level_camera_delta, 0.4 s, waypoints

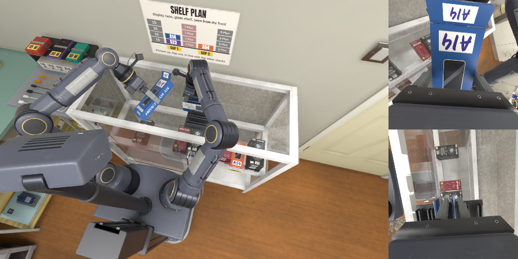R -45 775 575, -25 97 6, 25 0 97, 23. L -184 637 471, 56 81 -16, 54 -51 -67, 91. Base. Camera 1949, -1 90 45, 100 1 0

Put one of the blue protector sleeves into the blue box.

R500500500500499500477 L500500500500500501492 B500500500
